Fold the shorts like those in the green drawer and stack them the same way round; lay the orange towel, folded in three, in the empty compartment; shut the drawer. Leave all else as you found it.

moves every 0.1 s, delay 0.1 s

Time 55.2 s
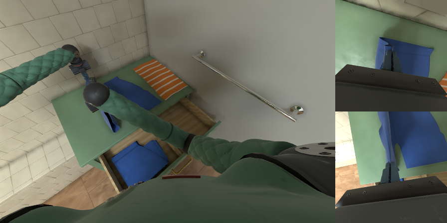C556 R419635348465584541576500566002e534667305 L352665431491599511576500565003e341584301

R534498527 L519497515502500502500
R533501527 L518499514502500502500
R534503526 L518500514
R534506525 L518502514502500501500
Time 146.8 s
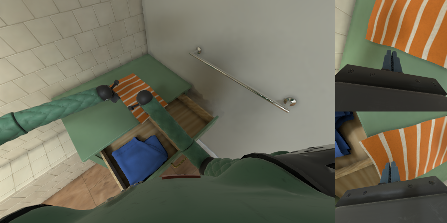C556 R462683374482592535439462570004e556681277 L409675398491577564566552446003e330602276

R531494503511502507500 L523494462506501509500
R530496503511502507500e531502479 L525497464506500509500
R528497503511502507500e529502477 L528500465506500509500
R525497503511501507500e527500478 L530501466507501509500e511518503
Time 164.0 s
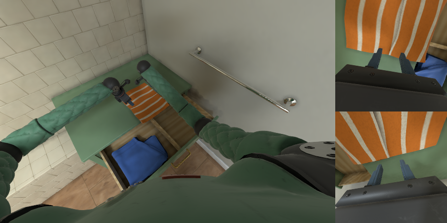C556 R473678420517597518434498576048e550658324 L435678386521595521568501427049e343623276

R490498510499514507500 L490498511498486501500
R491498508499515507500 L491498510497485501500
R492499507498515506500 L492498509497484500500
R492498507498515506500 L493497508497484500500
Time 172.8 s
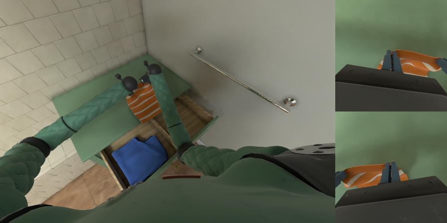C556 R457668425457577546573501568004e528672292 L429668400462578550580499561004e359634285

R518489481509499509500 L517488480510502508500
R518491481509499509500 L517491481510502508500e502503499
R517495481509500508500 L518495481510502507500e503503499
R517499481509500508500 L518498481509502507500e504505498
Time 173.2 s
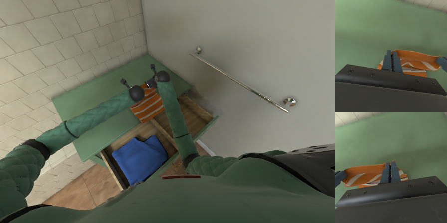C556 R464664418447565555573500569004e535678279 L435664393456565562581500558004e360636283

R517504481509499508500 L518504481509502507500e506508497
R518508482508499508500 L518507481509501506500e507510496
R517511482508500507500 L517510482509501506500e508510496
R517513482508500507500 L517512482509502506500e508510496
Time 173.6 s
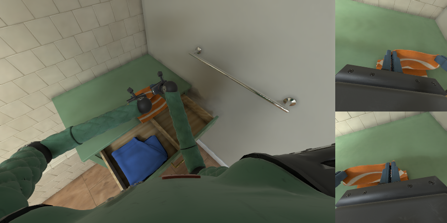C556 R472665410440551562572500569004e543683265 L443665385452551571582500557004e361639282

R516512482507499507500 L516513482508502506500e508510496
R515513483507499507500 L515513483507501506500e509510496
R515515484506500506500 L515515484507501505500e510510496
R514517485505500504500 L515516484506501504500e510510496
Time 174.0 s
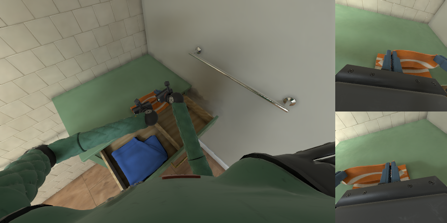C556 R478671403436537567572500569004e553685251 L449671378449538577584500555004e365644280

R513518485505500504500 L514518485505501503500e510510496
R512519486504499504500e524500486 L513519487504501503500e510509497
R510516489503499503500 L510516489503501503500
R508512492503500502500 L508512491503501502500
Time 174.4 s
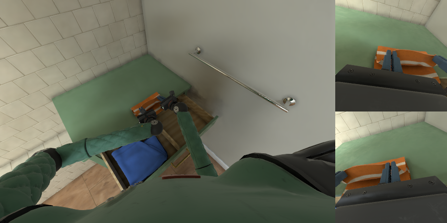C556 R484680397433528569572500569004e565685241 L455680371448528581584500554004e369649278

R504506495502500501500 L504506496
hold
L500499499
hold
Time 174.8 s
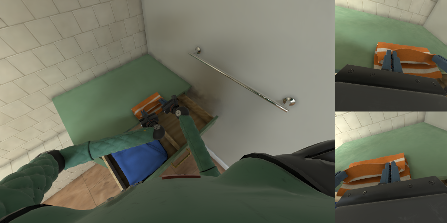C556 R485683395433526570572500569004e567685240 L456683370448526582584500554004e370650277

hold
hold
hold
R502501498501500501500 L502500498501500501500
R504503496502500502500 L503502496502500501500
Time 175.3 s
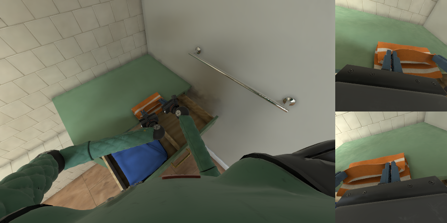C556 R485683395433526570572500569004e567685240 L456683370448526582584500554004e370650277

R505504495 L504504495502500501500
R505504495502499501500 L505504495502500502500
R504504495502499502500 L505504495502501502500
R504504495502500502500 L504504495502501501500
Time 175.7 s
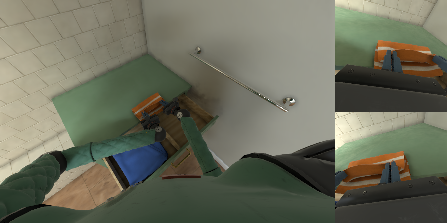C556 R487685394432522570572500570004e572684239 L458685368448522582584500554004e372652276

hold
hold
hold
L501499499
hold
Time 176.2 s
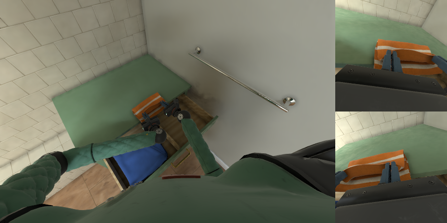C556 R487686393432521570572500569004e575684239 L459686367448521583585500553004e372652276

hold
R500498499
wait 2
R500498498500500500540 L500499499500500500540
hold
R500499499
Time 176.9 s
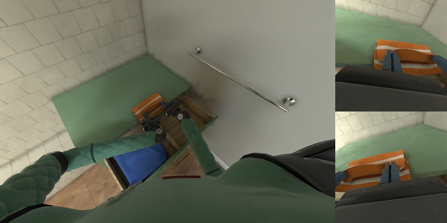C556 R487686392432521570572500569004e575684238 L459686367448521583585500553004e373652276

hold
hold
hold
hold
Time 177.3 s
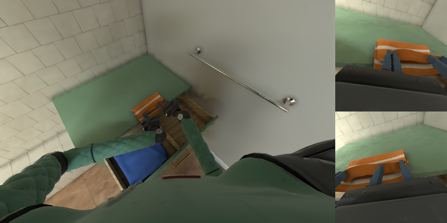C556 R487686392432521570572500569044e575684238 L459686367448521583584500553004e373652276

hold
hold
hold
hold
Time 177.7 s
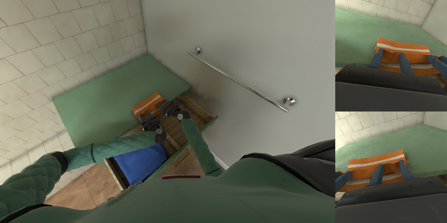C556 R487686392432521570572500569044e575684238 L459686367448521583585500553044e372652276

hold
R501498498 L501498498
R504498495 L504498495
R508498491 L507498491
R512498487 L510498487e508509493
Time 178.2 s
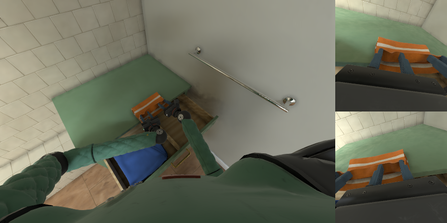C556 R488686391432521570572500569044e576684238 L460686366448521583585500553044e373653276

R515499485501500499500 L512498484500500501500e511515484
R514499487504499494500 L511499484497502506500e510516480
R511499489507498489500 L508499486494504510500e506511482
R510500491509498486500 L506499487493505512500e500504491
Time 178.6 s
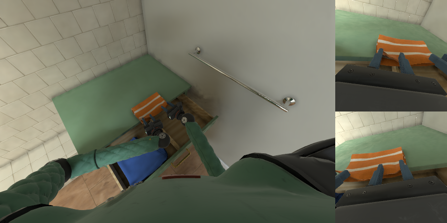C556 R494686386433523571571490570044e583682233 L464686359449521583586509551044e376659268

R509499492509498486500 L504499487493506513500e496499499
R508500493509497485500 L502500488492506513500e496501495
R507500493509497485500 L501500488492505513500e498504488
R506499494509498486500 L501499489493505513500e497501492
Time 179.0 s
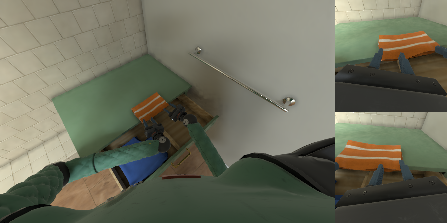C556 R498686383435527571564469570044e588681231 L466686355452522585586528542044e375659266

R504499495509498486500 L501499491493506513500e494496501
R504499496509498486500 L501500492492506513500e493493506
R503499496508498486500 L500500494492505512500e493493507
R503500496509498486500 L500500494492505512500e493493507
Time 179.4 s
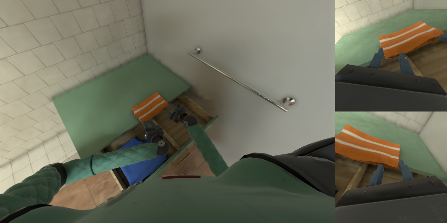C556 R500686382439531573553447566044e591680230 L466686352455522586582549530044e373658265

R503500497509498486500 L499501494492506513500e493493507
R503500497509498485500 L500500494493506513500e493492507
R503500497509498485500 L500500494493505513500e495493507
R503501497509498486500 L500501494492505513500e495493508
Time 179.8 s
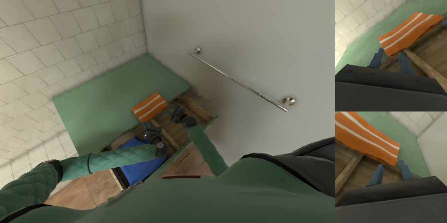C556 R501687380444533576537429559044e593680229 L466687349458524587573566517044e370655268

R502501497509498486500 L499501494492505513500e494492508
R502501497509498486500 L499500495492506513500
R502501497508498486500 L499501495492506512500
R502501497508498486500 L499502495492505512500
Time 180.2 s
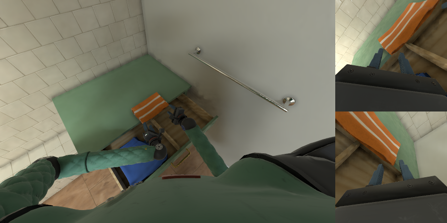C556 R502688379449535579516414549044e594679228 L466688347461527588557582501044e367651271

R502501498509498486500 L499501496493505513500
R502501498509498486500e496501499 L499501496493505513500e496492511
R502501499509498485500 L499502496492506513500
R501501499509498486500 L499501497492505513500
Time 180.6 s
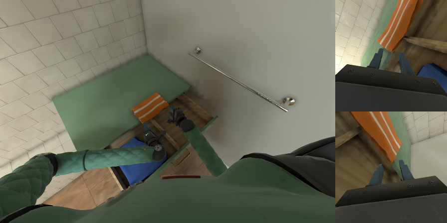C556 R503689379454535581498408539044e594679227 L465689346462529588542590489044e366649274

R501501499509498486500 L499502496492505512500
R501501499507498489500 L499501497494505510500
R501501499505499492500 L499500498495503508500
R500500499503500495500
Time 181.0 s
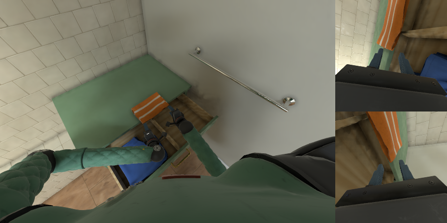C556 R503690379458533584479406527044e594679226 L464690345463532587524594476044e364646277

R500499499 L500499499499501501500
hold
hold
R498501501500500500524 L500501502501500500524
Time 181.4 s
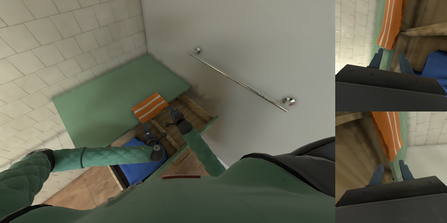C556 R503690379459533585477406526044e593679226 L464690345463532587523594475044e364645277

R496504504 L499504505e501498505
R495506507 L497506508
R493507509 L495506511
R492505510 L495505512
